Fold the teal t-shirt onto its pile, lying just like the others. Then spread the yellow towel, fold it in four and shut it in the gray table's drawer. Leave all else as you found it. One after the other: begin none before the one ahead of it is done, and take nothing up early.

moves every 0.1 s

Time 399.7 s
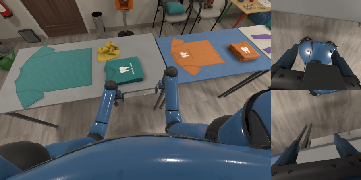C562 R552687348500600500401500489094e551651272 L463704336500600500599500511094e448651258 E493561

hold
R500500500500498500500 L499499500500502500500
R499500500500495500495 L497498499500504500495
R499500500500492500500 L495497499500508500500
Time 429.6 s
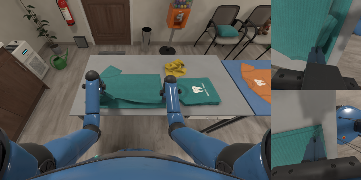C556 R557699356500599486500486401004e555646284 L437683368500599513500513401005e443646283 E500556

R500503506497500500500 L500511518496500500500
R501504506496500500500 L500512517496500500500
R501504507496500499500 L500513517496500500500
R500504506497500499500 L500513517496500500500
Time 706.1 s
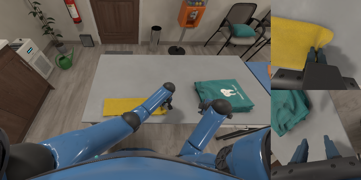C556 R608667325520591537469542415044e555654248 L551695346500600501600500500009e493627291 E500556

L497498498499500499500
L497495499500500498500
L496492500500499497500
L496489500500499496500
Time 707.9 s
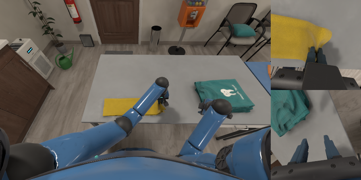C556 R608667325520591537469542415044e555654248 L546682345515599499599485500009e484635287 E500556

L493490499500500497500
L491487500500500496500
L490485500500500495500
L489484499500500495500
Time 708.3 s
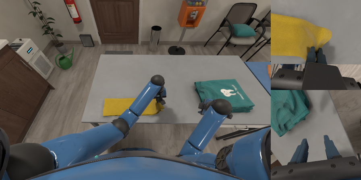C556 R608667325520591537469542415044e555654248 L542677345521598500598479500009e480637286 E500556

L488483499500500495500
L488483500500500495500
L487484500500500495500
L486486500501499495500
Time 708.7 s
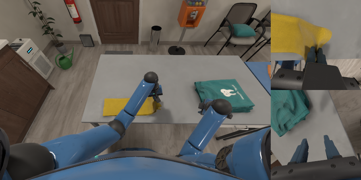C556 R608667325520591537469542415044e555654248 L536669345528596500596472501009e475640285 E500556

L485488499502499494500
L484488500502500494500
L483488499502500494500
L483488499502500495500
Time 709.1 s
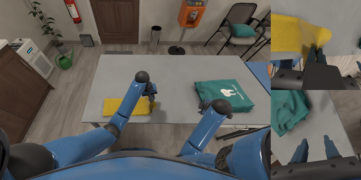C556 R608667325520591537469542415044e555654248 L529664345537593504593463500009e469643282 E500556

L483489499502500495500
L484489500502500494500
L483489500502500494500
L483490500502499495500
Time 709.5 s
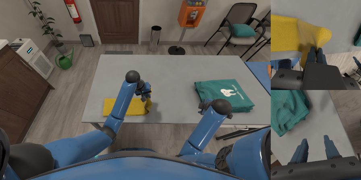C556 R608667325520591537469542415044e555654248 L521659345544589507590456499009e464646280 E500556

L482493499503499495500
L480495499503500495500
L480496500502500496500
L480496500502500496500
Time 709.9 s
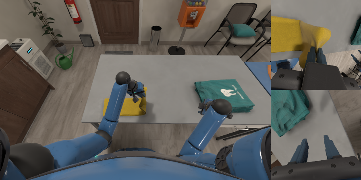C556 R608667325520591537469542415044e555654248 L513657345550586510587450498009e458648276 E500556

L481496500502500496500
L481497499502499496500
L482497499502500496500
L484497500502500496500
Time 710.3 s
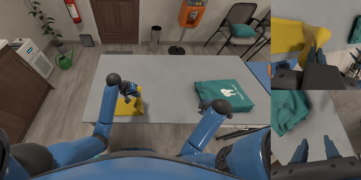C556 R608667325520591537469542415044e555654248 L504655344555582513583445497008e454650273 E500556

L488497500502500497500
L491498500501500498500
hold
hold
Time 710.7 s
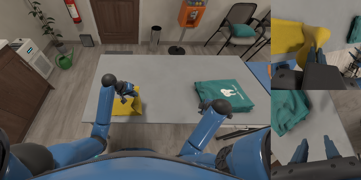C556 R608667325520591537469542415044e555654248 L501655345557581514582443496008e452651271 E500556

hold
L500499500
hold
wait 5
L497500499501500499500
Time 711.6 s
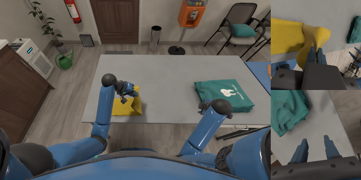C556 R608667325520591537469542415044e555654248 L501655345557581514582443496008e452651271 E500556

L493501499501500498500
L489502500501500498500
L487503500501500497500
L485503499502500497500
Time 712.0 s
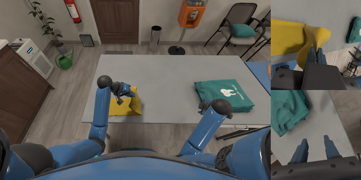C556 R608667325520591537469542415044e555654248 L496656344560579516580440495008e450651269 E500556

L483504499502499497500
L482504500502499496500
L482504500502500497500
L482503499502500497500
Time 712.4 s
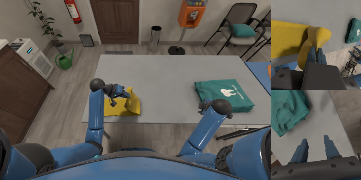C556 R608667325520591537469542415044e555654248 L488658345563575518577437494008e447653265 E500556

L482504499502500497500
L483505500501500497500
L483505500501500497500
L483507499500500497500
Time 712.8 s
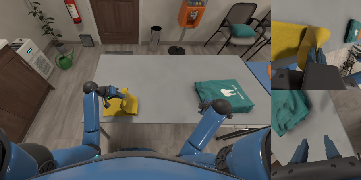C556 R608667325520591537469542415044e555654248 L480660344567572520574433493008e445653261 E500556

L485509499
L485510500499501499500
L485510500498501499500
L485510500498501499500
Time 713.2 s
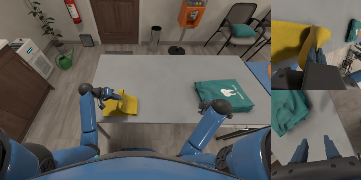C556 R608667325520591537469542415044e555654248 L473664344568571517573432494008e443653261 E500556

L484510499498501498500
L484510499
L485510500499501499500
L485510499498501499500
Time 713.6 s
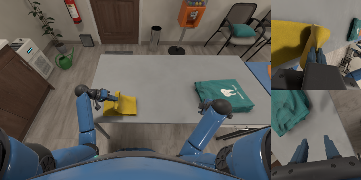C556 R608667325520591537469542415044e555654248 L466669344570570515571430494008e442653261 E500556

L485511499498501499500
L487512500498501499500
L488513500497501500500
L488514500496501500500
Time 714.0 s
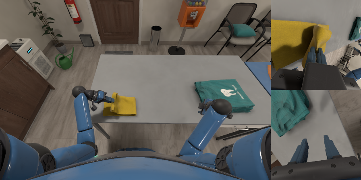C556 R608667325520591537469542415044e555654248 L460675344571570511571429496008e441653263 E500556

L488515500497501500500
L488515500497501500500
L488514499497501500500
L488514499497501500500
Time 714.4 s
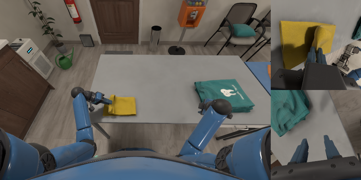C556 R608667325520591537469542415044e555654248 L455682344571570506570429498008e439652265 E500556

L488514500496501500500
L489513500496502500500
L491512500496502500500
L493510500497501501500
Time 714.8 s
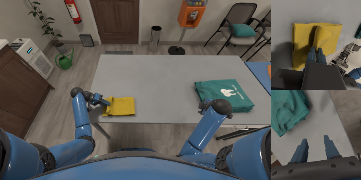C556 R608667325520591537469542415044e555654248 L451688344571570500570429500008e437651269 E500556

L495507499498501501500
L498503500499500500500
hold
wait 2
L498502499499500500500
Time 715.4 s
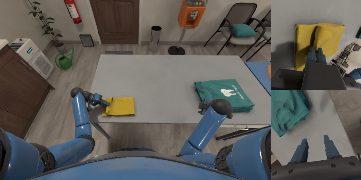C556 R608667325520591537469542415044e555654248 L450689344571571499571429501008e436651270 E500556

L497505499
L498504500
hold
hold
